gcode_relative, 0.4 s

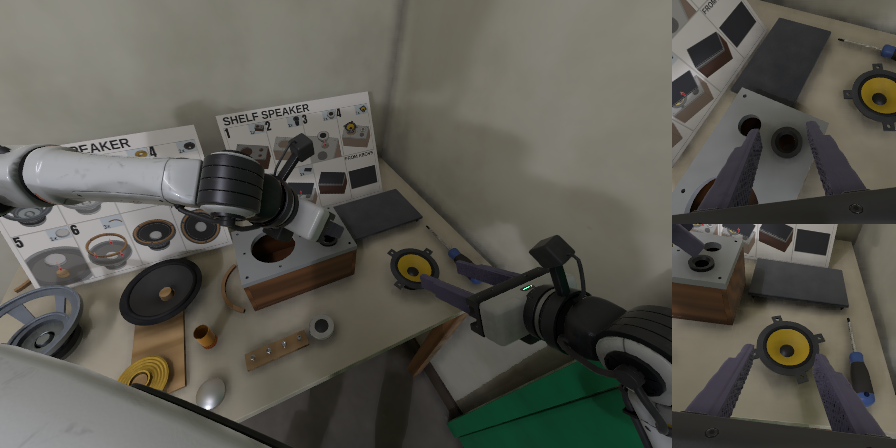R 453 -81 138, 59 49 -64, 64 -76 0, 68. L 481 159 162, 61 -16 -78, -26 -97 0, 52. Base. Head 18 46. Camera 146 25 536, 66 22 -72, 31 -95 0

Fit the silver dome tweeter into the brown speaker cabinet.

T1 G91 G1 X-9.6 Y15.8 Z-4.5 A-0.9 B0.3 C4.0 S67.7
T2 G91 G1 X-7.2 Y6.8 Z13.0 A0.0 B-0.1 C-1.7 S59.7
